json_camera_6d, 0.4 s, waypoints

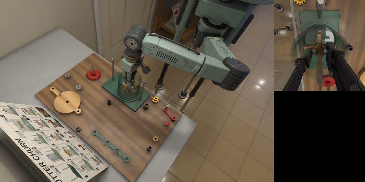R -31 -55 837, -11 54 84, -62 62 -48, 31. Base. Camera 807, 11 -54 -84
{"arm": {"position": [-0.031, -0.055, 0.837], "rotation": [0.774, 0.573, -0.269, -0.624, 0.618, -0.478], "gripper": 0.031}, "base": [0.000, 0.000, 0.000]}

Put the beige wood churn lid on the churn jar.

{"arm": {"position": [-0.021, -0.108, 0.756], "rotation": [0.774, 0.574, -0.269, -0.624, 0.617, -0.479], "gripper": 0.031}, "base": [0.000, 0.000, 0.000]}
